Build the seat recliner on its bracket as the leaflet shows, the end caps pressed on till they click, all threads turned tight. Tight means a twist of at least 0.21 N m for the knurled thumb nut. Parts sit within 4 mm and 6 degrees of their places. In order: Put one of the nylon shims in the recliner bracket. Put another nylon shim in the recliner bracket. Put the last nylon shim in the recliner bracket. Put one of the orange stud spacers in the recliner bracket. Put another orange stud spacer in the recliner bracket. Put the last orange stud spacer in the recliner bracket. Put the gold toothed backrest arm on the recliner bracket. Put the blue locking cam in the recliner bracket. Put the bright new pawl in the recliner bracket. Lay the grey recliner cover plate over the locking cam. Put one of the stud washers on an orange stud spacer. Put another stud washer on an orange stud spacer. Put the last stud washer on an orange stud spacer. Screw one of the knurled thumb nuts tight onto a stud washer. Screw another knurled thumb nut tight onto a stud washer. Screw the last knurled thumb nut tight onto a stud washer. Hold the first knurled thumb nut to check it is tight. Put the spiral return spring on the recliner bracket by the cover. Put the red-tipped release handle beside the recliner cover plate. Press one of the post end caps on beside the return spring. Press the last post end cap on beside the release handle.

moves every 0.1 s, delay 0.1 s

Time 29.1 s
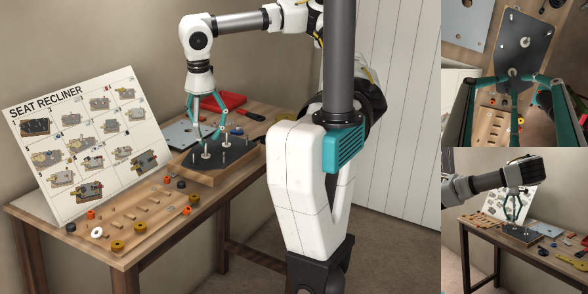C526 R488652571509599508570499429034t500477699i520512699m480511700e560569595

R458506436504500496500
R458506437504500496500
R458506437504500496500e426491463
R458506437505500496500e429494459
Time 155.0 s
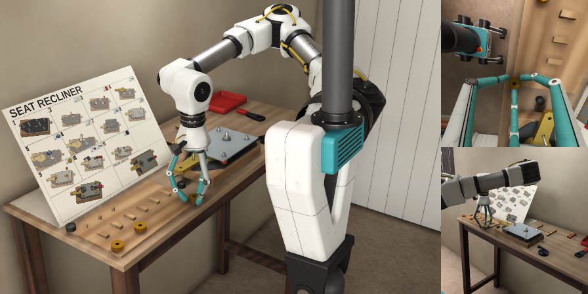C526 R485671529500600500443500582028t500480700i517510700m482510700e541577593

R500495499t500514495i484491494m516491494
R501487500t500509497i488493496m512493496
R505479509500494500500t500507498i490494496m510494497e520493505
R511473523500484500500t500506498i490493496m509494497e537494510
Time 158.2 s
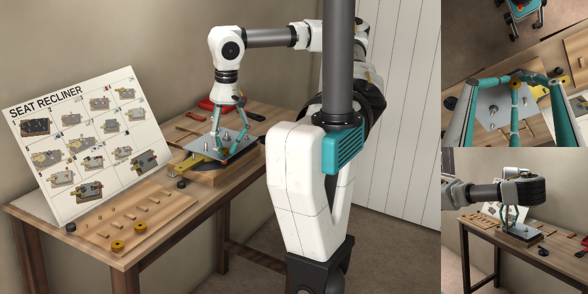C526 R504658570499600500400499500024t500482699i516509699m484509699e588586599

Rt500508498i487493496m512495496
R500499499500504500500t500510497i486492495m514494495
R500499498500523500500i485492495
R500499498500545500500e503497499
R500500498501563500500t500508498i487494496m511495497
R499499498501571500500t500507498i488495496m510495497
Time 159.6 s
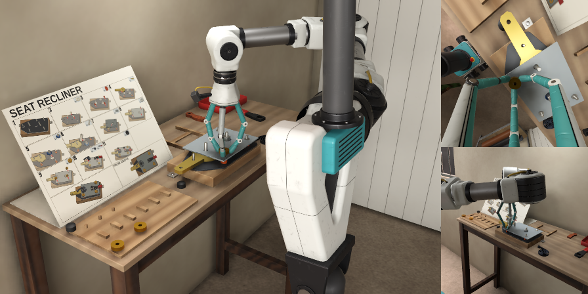C526 R504659569500600501534499594023t500483699i515509699m484509699e587583599

R500500499500576500500t500509498i486493496m513494496e502497499
R500499499501576500500i485493495
R501499499501576500500
R501500499500576500500t500511497i483492494m514493495
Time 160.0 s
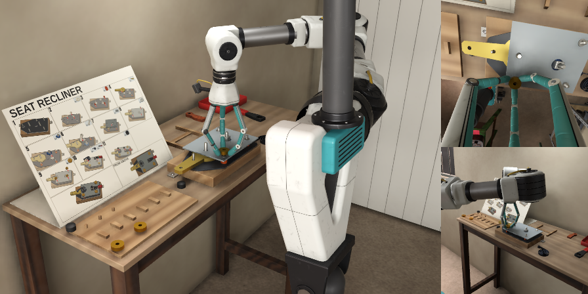C526 R504659569501600501592499538024t500483699i516509699m484510699e587582598

R501500499500576500500t500508498i487495496m511495497e503499499
R501500499500576500500i486494495m512494496
R501499498500575500500t500510497i484494495
R501499498500575500500i483493494m513493495e504498499
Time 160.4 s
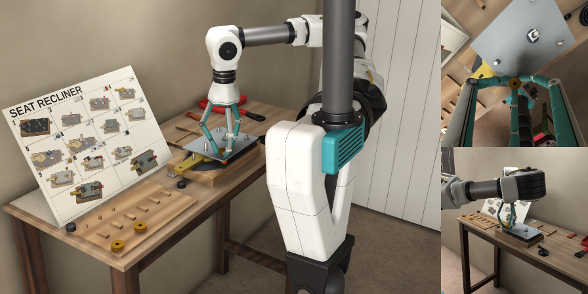C526 R504659570501600500590499457024t500482699i516509699m484509699e587581598

R501500498500575500500i484494495
R501500498500576500500m513494496
R501500498500576500500e505498499
R501499498500576500500
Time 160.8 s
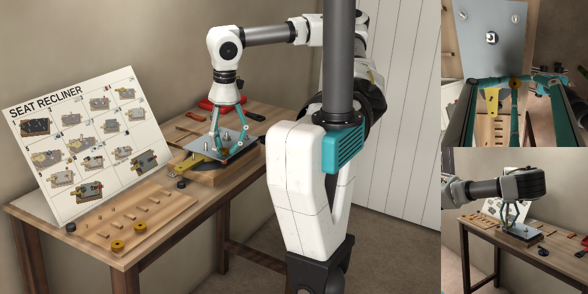C526 R504659570500600499530499404024t500482699i516509699m484509698e588580598

R500499497500576500500
R500499497500576500500e503498499
R500500497500575501500
R500500497500572501500
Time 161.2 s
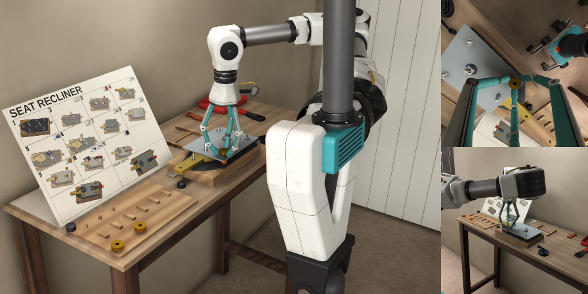C526 R504659570500600500449500414024t500482699i516509699m484509699e588579598

R499500497500552500500
R499499498500530500500
hold
hold
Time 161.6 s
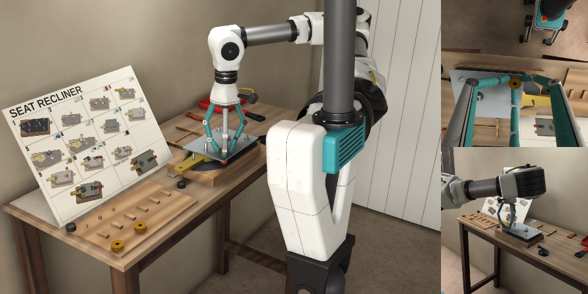C526 R504659570500600500412500453024t500482699i516509699m484509699e588579598

hold
hold
R499500498500499500500t500507498i489495496m509496497
R499500498500494500500t500502499i496498499m503499499
R499499498500475500500t500499500i501500500m499500500e503501500
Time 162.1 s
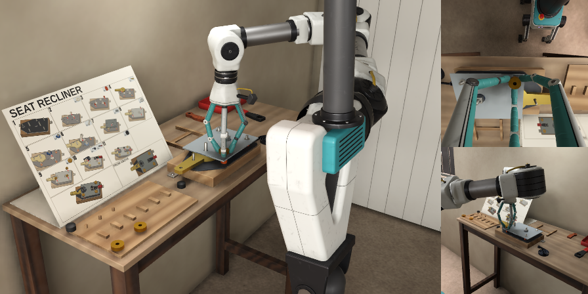C526 R504659570500600500411500455024t500482699i516509699m484509699e588579598

R499499498500453500500t500499500i501501500m499501500
R499499498500436500500t500499500i502501500m499502500
R500499498500428500500t500498500i502501500m499502500e503506501
R500499499500425500500t500497500i503501500m498502500
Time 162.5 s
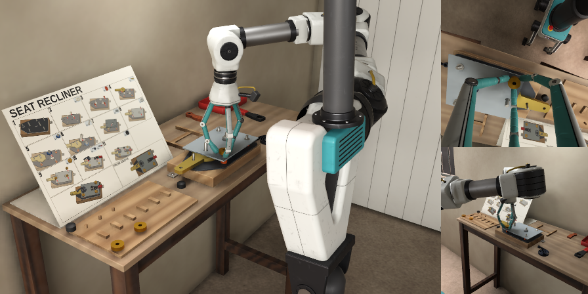C526 R504659569500600499443499418029t500479699i518510699m482510699e588579598

R500499499500424500500i502501500m499501500e502502500
R500498499500424500500t500498500
R500498498500424500500i501501500m499500500
R500498498500424500500m499501500
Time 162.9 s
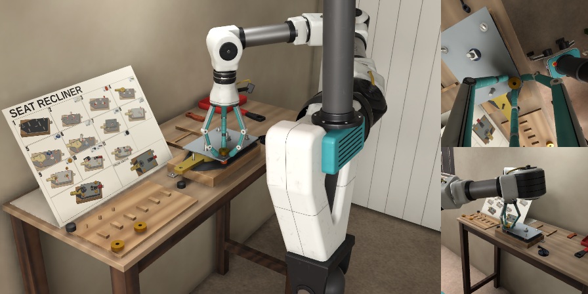C526 R504659570501600499522499402034t500476699i520511699m480511699e587580598

R500499499500424500500e502505501
R500499499500424500500
R500499498500424500500
R500499498500424500500e503504501
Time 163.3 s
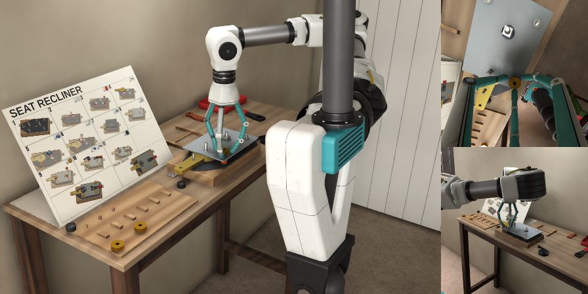C526 R504659570501600500587499451035t500476699i521512699m479512699e587581598

R500499498500424500500
R501498498500424500500
R501499498500424500500e503504500
R501499499500424500500
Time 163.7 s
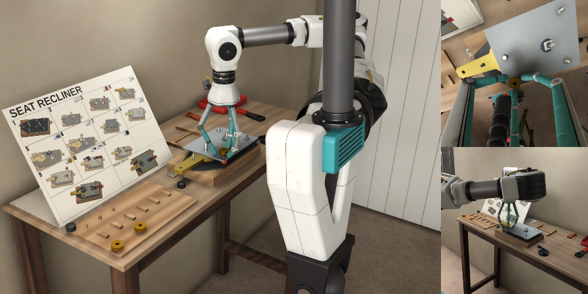C526 R504659569501600500595499532035t500476699i521512699m479512699e587582599

R500499499500424500500
R500498499500424500500e504504500
R500499499500424500500
R500498499500424500500
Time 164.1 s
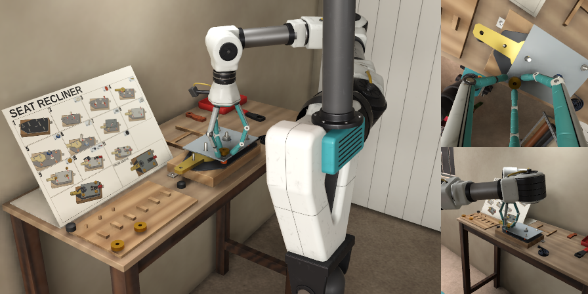C526 R504659570500600501540499592035t500476699i521512699m479512699e587583599

R501499498500424500500e505505500
R501498498500424500500
R500499498500424500500
R500499498500424500500e505503500
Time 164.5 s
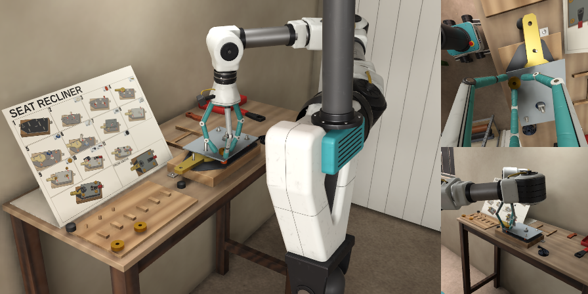C526 R504659570500600501459499591035t500476699i521512699m479512699e588584599

R500499499500424500500t500503500i499499500m501499500
R500498499500424500500t500505500i497498500m503498500
R500498499500428500500
R500499499501448500500t500503500i497498500m503498500
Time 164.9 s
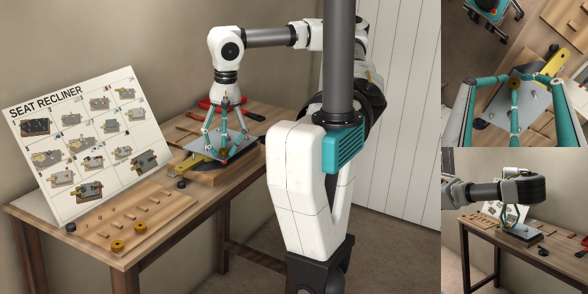C526 R504659569499600500405499531030t500479700i519511699m481511699e588585599

R500499499501475500500t500504499i496498499m504498499
R500499498500512500500t500511496i487493495m513493495e503498499
R500499498500543500500t500519493i479487491m521488491
R500499498500563500500t500520493i477486491m523486491
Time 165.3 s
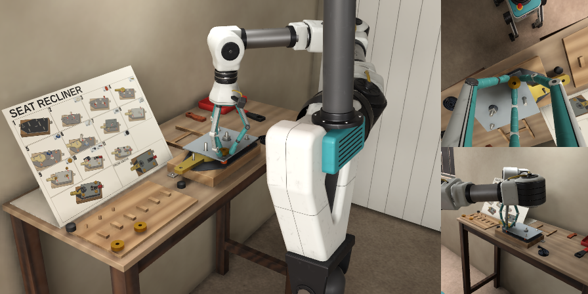C526 R504659570499600500400499509024t500482699i516509698m485510698e588585599

R500498498500571500500i478487491m521485491
R500498498500574500500e501498499
R500498498500575500500
R500498498500576500500
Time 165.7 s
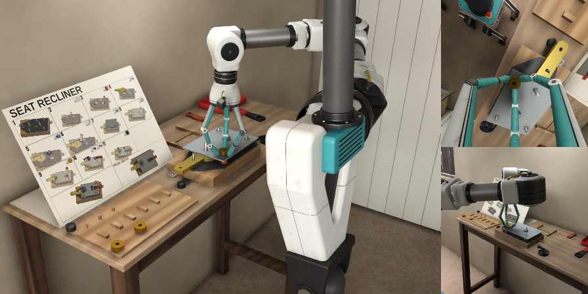C526 R504659570500600501434499575023t500482698i515509698m485510698e587584599

R500498498500576501500e503498499
R500498498500576501500
R500498498501576500500m520484491
R500499498500576500500e502496499
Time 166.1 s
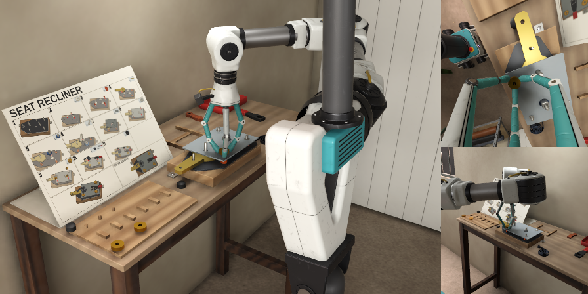C526 R504659570500600501512499599023t500483698i515509698m485510698e587584599

R500498498500576500500
R500498498500577500500
R500498498500577500500
R500498498500576500500e503498499
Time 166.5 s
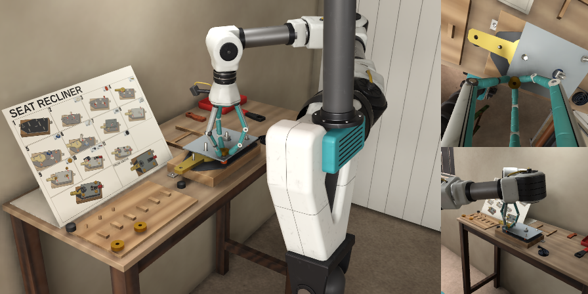C526 R504659570501600500582499558023t500483698i515510698m485510698e587582599

R500498498501576500500t500518494i479486491m519483491
R500498498501576500500
R500498498500576500500e504498499
R500498498500576501500
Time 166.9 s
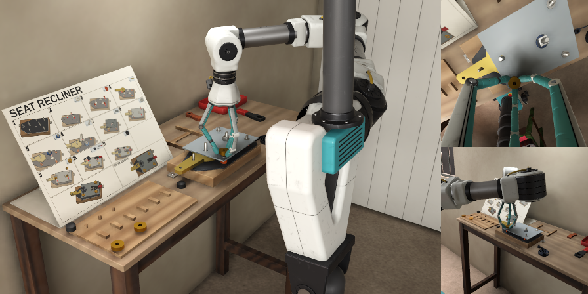C526 R504659570501600500598499478023t500482698i515509698m485510698e587581598

R500498499500576501500
R500499498500576500500e505498499
R500499499500576500500
R500498499500576500500
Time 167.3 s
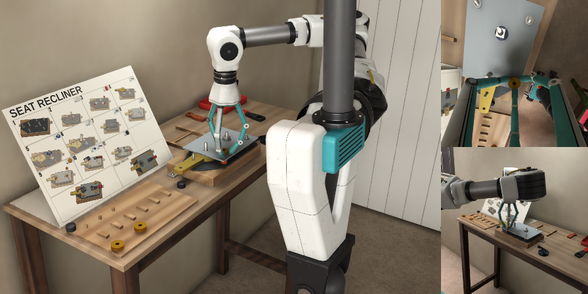C526 R504659569500600499550499413023t500482698i515509698m485509698e588580598

R500498499500576500500e505499499
R500498498500576500500
R500498498500576500500
R500499498500576500500i479486491m519482491e504497499
